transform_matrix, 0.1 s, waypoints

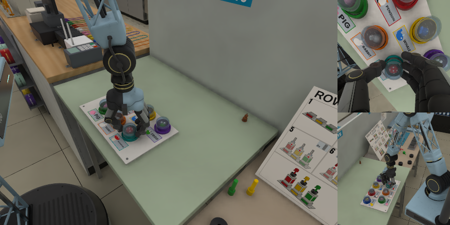R 491 -56 45, 1 7 -100, 94 -33 -1, 41, tips 0 -33 176, 30 28 177, 0 31 178, -30 29 178. Base. Camera 381 -567 548, 35 67 -65, 90 -44 2
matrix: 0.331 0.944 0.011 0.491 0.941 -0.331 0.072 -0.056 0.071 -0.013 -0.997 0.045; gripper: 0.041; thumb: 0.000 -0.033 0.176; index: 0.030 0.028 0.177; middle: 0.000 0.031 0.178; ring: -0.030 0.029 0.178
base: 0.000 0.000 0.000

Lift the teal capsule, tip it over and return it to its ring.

matrix: 0.330 0.944 0.026 0.492 0.944 -0.330 -0.007 -0.052 0.002 0.027 -1.000 0.041; gripper: 0.026; thumb: 0.000 -0.025 0.174; index: 0.030 0.027 0.177; middle: 0.000 0.024 0.176; ring: -0.030 0.026 0.177
base: -0.001 0.000 0.000
